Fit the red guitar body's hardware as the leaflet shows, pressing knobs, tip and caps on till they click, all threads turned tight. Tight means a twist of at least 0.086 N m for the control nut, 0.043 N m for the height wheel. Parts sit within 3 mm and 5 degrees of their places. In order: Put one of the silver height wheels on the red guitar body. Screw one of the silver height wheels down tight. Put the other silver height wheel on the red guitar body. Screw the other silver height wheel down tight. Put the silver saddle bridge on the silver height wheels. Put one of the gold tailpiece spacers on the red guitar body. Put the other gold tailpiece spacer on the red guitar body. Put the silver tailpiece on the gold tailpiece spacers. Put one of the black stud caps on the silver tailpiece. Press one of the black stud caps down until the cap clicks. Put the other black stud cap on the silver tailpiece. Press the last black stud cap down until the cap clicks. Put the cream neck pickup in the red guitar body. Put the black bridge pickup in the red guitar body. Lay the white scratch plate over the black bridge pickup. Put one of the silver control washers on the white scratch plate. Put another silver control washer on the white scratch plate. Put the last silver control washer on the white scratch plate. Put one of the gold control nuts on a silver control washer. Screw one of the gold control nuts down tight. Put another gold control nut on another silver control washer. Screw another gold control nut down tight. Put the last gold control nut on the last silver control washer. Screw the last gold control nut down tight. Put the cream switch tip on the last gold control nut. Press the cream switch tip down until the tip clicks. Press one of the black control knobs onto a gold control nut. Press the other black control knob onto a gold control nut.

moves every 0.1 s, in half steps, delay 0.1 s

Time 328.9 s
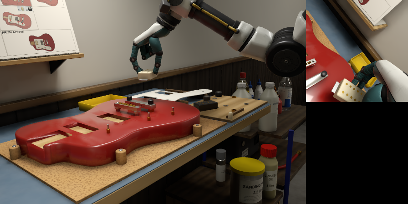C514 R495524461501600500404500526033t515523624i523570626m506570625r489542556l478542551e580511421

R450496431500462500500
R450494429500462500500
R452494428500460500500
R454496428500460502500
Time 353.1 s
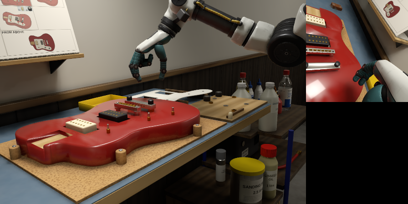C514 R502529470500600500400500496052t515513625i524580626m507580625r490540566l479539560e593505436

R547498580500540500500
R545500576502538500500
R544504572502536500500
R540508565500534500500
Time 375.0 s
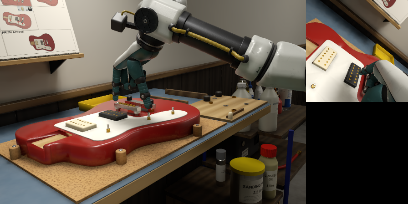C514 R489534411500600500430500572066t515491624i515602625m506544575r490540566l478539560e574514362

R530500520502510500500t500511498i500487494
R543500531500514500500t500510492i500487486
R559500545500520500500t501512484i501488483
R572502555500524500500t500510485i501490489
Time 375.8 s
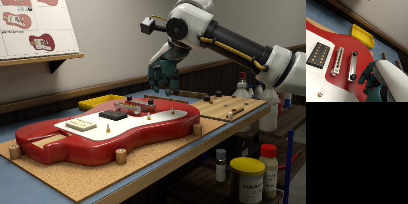C514 R512536430499600500453500588019t517522607i517568608m506544574r490540566l478539560e591521376

R588502569500530498500t500499499i501497498m500500499
R586504569500530498500i500497500m500501500
R585504567500530500500t500500499m500500501
R587504567500530500500t500503500m500500501
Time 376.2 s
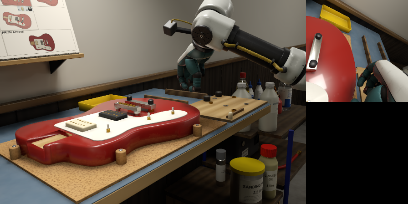C514 R530537444500600500473500596016t517524606i518565608m506544574r490540566l478539560e606521391

R587502567500530498500t500504501
R588504569500530498500t500502500i501497499m500500499
R584504569502530500500t500506497i501493496m500500497r500500497l501500498
R585504567502530500500t500501500i500501500m499500500r499500500l501500500
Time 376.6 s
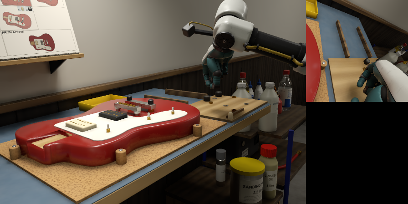C514 R549539459500600500494500600011t517528606i518563608m506543574r490540566l478539560e624514406

R579506562500528500500m500500501r500500501
R575508560500526498500l500500501
R568512555500524500500
R561514548500522500500
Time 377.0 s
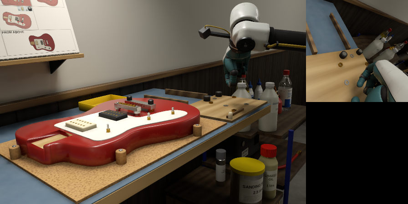C514 R565541472500600500514500599011t517529606i518565608m506543574r490540566l479539559e638501418

R553516543500520500500
R546516536500518498500
R539520529500516498500
R529522524500514500500
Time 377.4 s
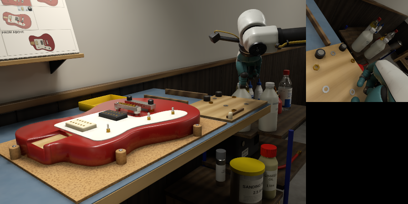C514 R575545480500600500526500596011t517529606i518565608m506543574r490540566l479539560e643495422

R522524517500512500500
R515526510502510500500
R507522505502506500500
R502516502500504500500
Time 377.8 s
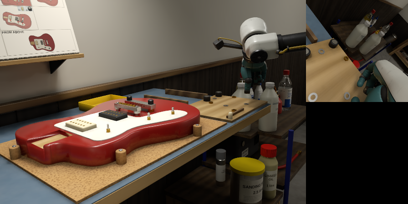C514 R580550484500600500535500594011t517529606i518565608m506543574r490540566l479539560e643496421

R500508498
hold
hold
hold
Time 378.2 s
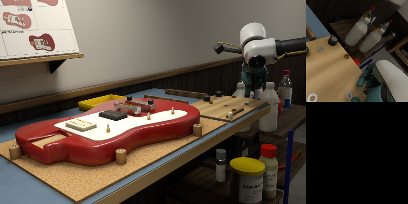C514 R580553484500600500537500593011t517529606i518565608m506543574r490540566l479539560e642498419

hold
hold
R498498500
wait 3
R498498498
R499500496
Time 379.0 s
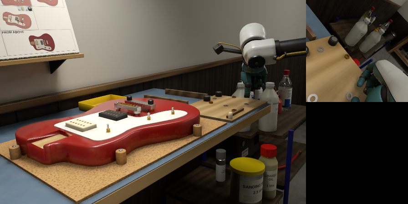C514 R580553484500600500537500593011t517529606i518565608m506543574r490540566l479539560e641499419

R499504496
R496504498
R496504498
R498506498
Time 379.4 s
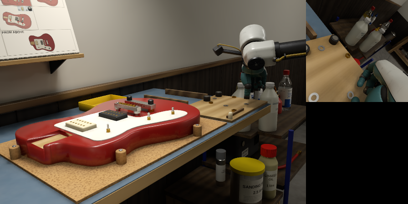C514 R580554484500600500537500593011t517529606i518565608m506543574r490540566l479539560e640500418

R500508498
R500508498
R500508498
R498508498
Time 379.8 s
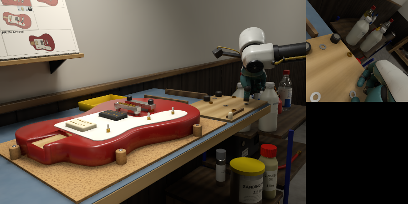C514 R580557484500600500537500593011t517529606i518565608m506543574r490540566l479539560e640502417

R498506498
R500508498
R500508498
R500508498
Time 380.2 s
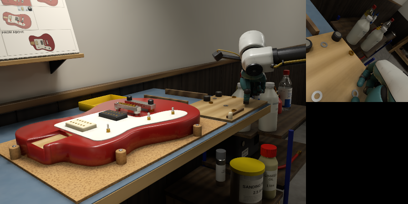C514 R580559484500600500537500593011t517529606i518565608m506543574r490540566l479539560e639503415

R498506498
R500496498
hold
R500496498
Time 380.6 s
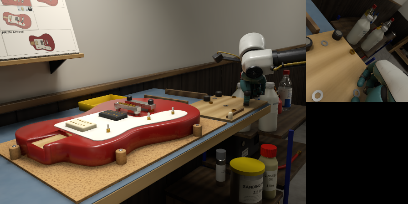C514 R580559484500600500537500593011t517529606i518565608m506543574r490540566l479539560e639503415

hold
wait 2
Rt500505500i500495500
hold
Ri501495500
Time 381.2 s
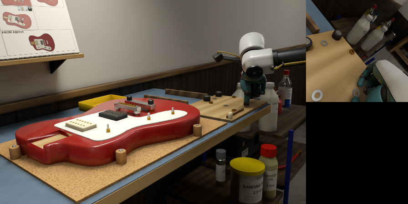C514 R580559484500600500537500593007t517531607i518563608m506543574r490540566l479539560e639503415

Ri501495500
Ri501495500
Rt500502500i500497500
Rt501500499i500498499
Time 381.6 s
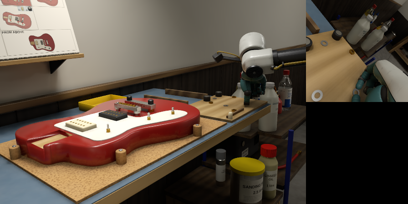C514 R580559484500600500537500593003t517533607i519559609m506543574r490540566l479539560e639503415

Rt501502497i500497497m500500497r500500497l500500497
hold
R498498498t500504498i501495498m500500497r500500497
R498500498m500500497r500500497l501501498
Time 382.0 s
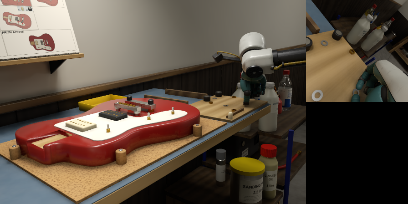C514 R580559484500600500537500593003t518533606i518559608m506544572r490540564l479539557e639503415

Rm500500497l501501498
Rm500500497r500500497l501501498
Rm500500497r500500497l500500498
hold
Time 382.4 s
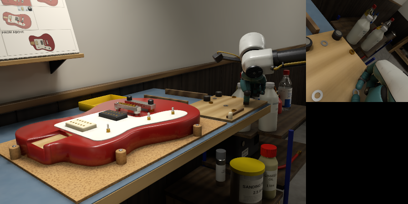C514 R580559484500600500537500593003t518533606i518559608m506544568r491540561l479540555e639504415

Rm500501497r499501498l500501498
hold
hold
R500492498r500502499
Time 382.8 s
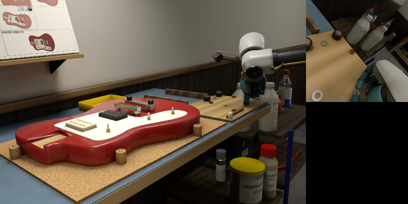C514 R580559484500600500537500593003t518533606i518559608m506545564r490541558l479541552e639504415

R498480498
R498462498
R498448498
R499446494
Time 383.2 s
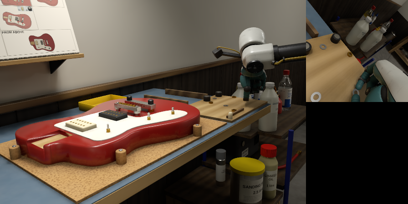C514 R580553484500600500537500593003t518533606i518558609m506545564r490543557l479541552e641499419

R495448491
R489454489
R484458484
R478460479500498500500
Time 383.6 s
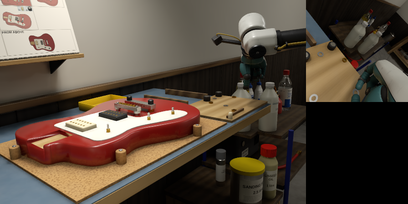C514 R578545483500600500537500593003t518533606i518558609m506545564r490543557l479541552e643494422

R475464477
R469468472
R466472468
R460474463500498500500
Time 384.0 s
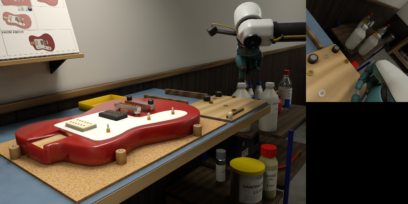C514 R572538477499600500536500593003t518533606i518558609m506545564r490543557l479541552e638497421

R457478458
R451482454
R448484449500498498500
R444488447
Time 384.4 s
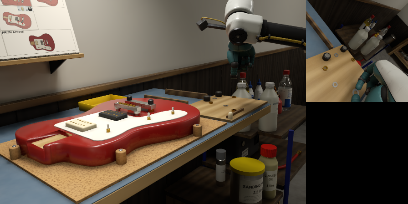C514 R562534468500600500534500594003t518533606i518558609m506545564r490543557l479541552e625508413

R439490442500498500500t499503499i501494497
R433494435500498500500
R428496431
R422498426500496500500
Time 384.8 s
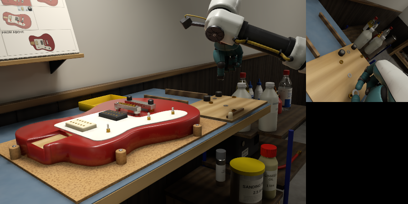C514 R549533456500600500533500594004t517533607i518558608m506545564r490543557l479541552e606517398

R419498424
R417500421
R419502422500498500500
R423504424500496500500
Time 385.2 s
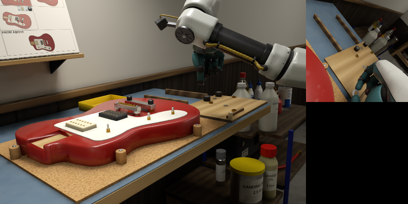C514 R531534440500600500531500595004t517533607i519558608m506545564r490543557l479541552e588518381

R428506429
R441510440500498500500
R451512452
R466514466500498502500
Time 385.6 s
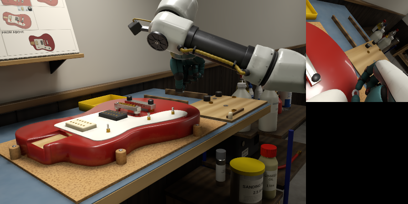C514 R518536428501600500530500595004t517532607i519558608m506545564r490543557l479541552e578515370

R477516475
R488516486
R495514491
R500508496
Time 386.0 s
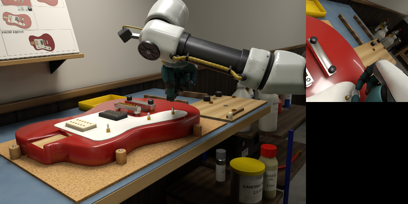C514 R514540425500600500529500596004t517532607i519558608m506545564r490543557l479541552e576515367

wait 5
R502496498
hold
hold
hold
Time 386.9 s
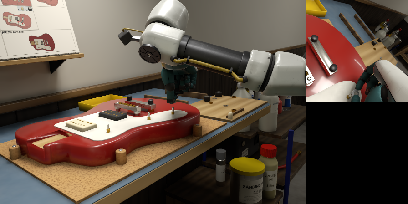C514 R515541425500600500529500596004t517532607i519558608m506545564r490543557l479541552e577515367

R502498498
R502500498
R502502496
R500504496
R500506496
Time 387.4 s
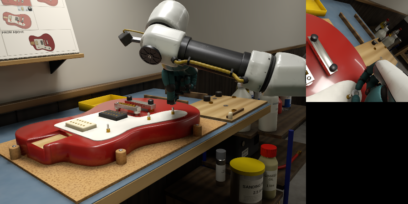C514 R515542425500600500529500596004t517532607i519558608m506545564r490543557l479541552e577515367

R500506496
R502506496
R502508498
R502508498
